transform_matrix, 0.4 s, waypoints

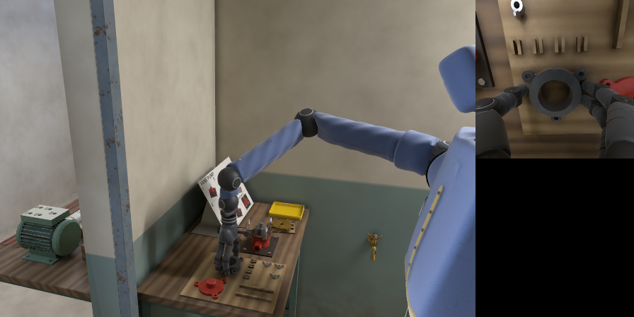R 796 -165 34, -2 -2 -100, 2 100 -2, 100, tips 0 -62 177, 15 60 178, -15 60 178. Base. Camera 295 1045 882, 35 -89 -30, -93 -37 1
matrix: -1.000 0.015 -0.022 0.796 0.015 1.000 -0.015 -0.165 0.021 -0.016 -1.000 0.034; gripper: 0.100; thumb: 0.000 -0.062 0.177; index: 0.015 0.060 0.178; middle: -0.015 0.060 0.178
base: 0.000 0.000 0.000

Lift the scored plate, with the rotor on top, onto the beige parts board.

matrix: -1.000 0.015 -0.018 0.796 0.015 1.000 -0.014 -0.166 0.018 -0.014 -1.000 0.035; gripper: 0.104; thumb: 0.000 -0.064 0.177; index: 0.015 0.063 0.178; middle: -0.015 0.063 0.178
base: 0.000 0.000 -0.001
